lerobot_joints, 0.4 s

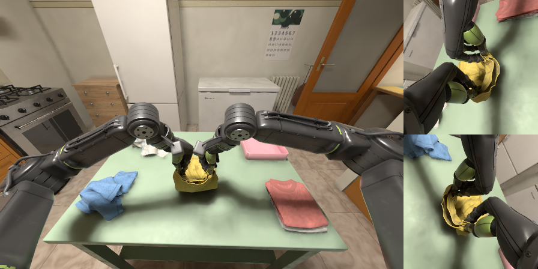R joints 95 30 -80 115 80 -79 45, 411 -16 947, -12 -11 -99, 74 65 -17, 0, tips 17 42 125, 22 55 126, 9 52 126, -13 47 122, -28 49 109. L joints 78 37 -60 119 77 -92 32, 412 80 944, -13 12 -98, -71 68 17, 0, tips 15 -41 125, 21 -53 126, 3 -46 125, -13 -47 122, -28 -49 109. Torso joints 322. Base. Camera 113 3 1307, 81 2 -59, 2 -100 0
{"right_j1.pos": 95.3, "right_j2.pos": 30.0, "right_j3.pos": -80.5, "right_j4.pos": 114.8, "right_j5.pos": 79.9, "right_j6.pos": -79.3, "right_j7.pos": 44.5, "right_grip.pos": 0, "right_thumb_x.pos": 17.0, "right_thumb_y.pos": 41.7, "right_thumb_z.pos": 125.0, "right_index_x.pos": 22.3, "right_index_y.pos": 54.5, "right_index_z.pos": 126.3, "right_middle_x.pos": 8.5, "right_middle_y.pos": 51.6, "right_middle_z.pos": 126.2, "right_ring_x.pos": -12.8, "right_ring_y.pos": 47.2, "right_ring_z.pos": 121.7, "right_little_x.pos": -27.8, "right_little_y.pos": 49.1, "right_little_z.pos": 109.3, "left_j1.pos": 77.6, "left_j2.pos": 36.8, "left_j3.pos": -59.5, "left_j4.pos": 118.7, "left_j5.pos": 76.5, "left_j6.pos": -92.3, "left_j7.pos": 32.0, "left_grip.pos": 0, "left_thumb_x.pos": 15.4, "left_thumb_y.pos": -40.9, "left_thumb_z.pos": 124.8, "left_index_x.pos": 21.4, "left_index_y.pos": -52.5, "left_index_z.pos": 126.3, "left_middle_x.pos": 2.7, "left_middle_y.pos": -46.5, "left_middle_z.pos": 125.0, "left_ring_x.pos": -12.7, "left_ring_y.pos": -46.9, "left_ring_z.pos": 121.8, "left_little_x.pos": -27.9, "left_little_y.pos": -48.6, "left_little_z.pos": 109.2, "t1.pos": 321.9, "forward.pos": 0.0, "left.pos": 0.0, "turn_left.pos": 0.0}

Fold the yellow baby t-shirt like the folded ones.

{"right_j1.pos": 95.0, "right_j2.pos": 29.8, "right_j3.pos": -80.6, "right_j4.pos": 113.9, "right_j5.pos": 79.9, "right_j6.pos": -79.1, "right_j7.pos": 43.8, "right_grip.pos": 0, "right_thumb_x.pos": 21.4, "right_thumb_y.pos": 83.7, "right_thumb_z.pos": 99.7, "right_index_x.pos": 19.1, "right_index_y.pos": 30.4, "right_index_z.pos": 114.0, "right_middle_x.pos": 4.6, "right_middle_y.pos": 38.0, "right_middle_z.pos": 118.4, "right_ring_x.pos": -12.8, "right_ring_y.pos": 47.1, "right_ring_z.pos": 121.7, "right_little_x.pos": -27.8, "right_little_y.pos": 49.6, "right_little_z.pos": 109.2, "left_j1.pos": 77.5, "left_j2.pos": 36.7, "left_j3.pos": -59.7, "left_j4.pos": 117.8, "left_j5.pos": 76.4, "left_j6.pos": -92.0, "left_j7.pos": 31.4, "left_grip.pos": 0, "left_thumb_x.pos": 21.3, "left_thumb_y.pos": -83.1, "left_thumb_z.pos": 99.9, "left_index_x.pos": 18.4, "left_index_y.pos": -25.8, "left_index_z.pos": 113.1, "left_middle_x.pos": 5.6, "left_middle_y.pos": -36.0, "left_middle_z.pos": 118.9, "left_ring_x.pos": -12.7, "left_ring_y.pos": -46.8, "left_ring_z.pos": 121.8, "left_little_x.pos": -27.9, "left_little_y.pos": -48.5, "left_little_z.pos": 109.2, "t1.pos": 321.9, "forward.pos": -1.6, "left.pos": 0.0, "turn_left.pos": 0.0}
